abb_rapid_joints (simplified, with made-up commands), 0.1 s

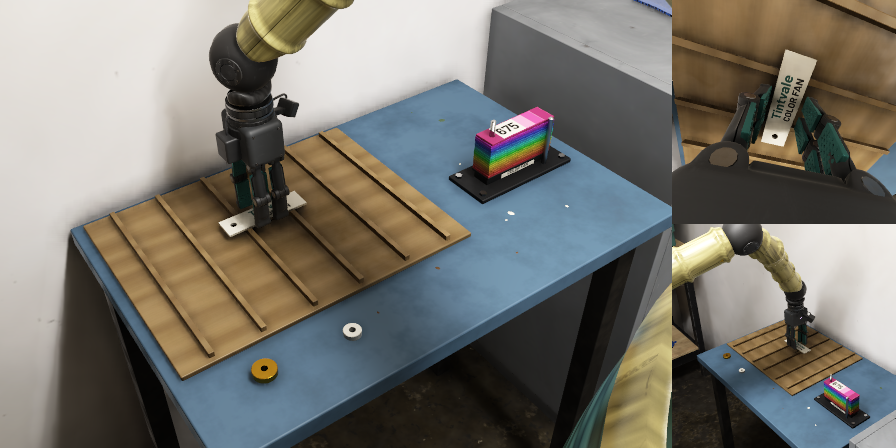R joints 116 28 22 83 -48 -45 124, 840 -346 821, -1 0 -100, -98 21 1, 43. Torso joints 660. Base. Camera 133 187 1500, 55 -53 -64, -71 -70 -3
MoveAbsJ [115.6,28.3,21.7,83.3,-47.9,-44.7,124.3], v10, fine, tool0;
g_MoveTo 43.2;
Set_torso [660.4];
Set_base [0.0,0.0,0.0];

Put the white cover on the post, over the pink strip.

MoveAbsJ [115.1,28.2,21.6,83.1,-47.9,-44.3,124.2], v50, fine, tool0;
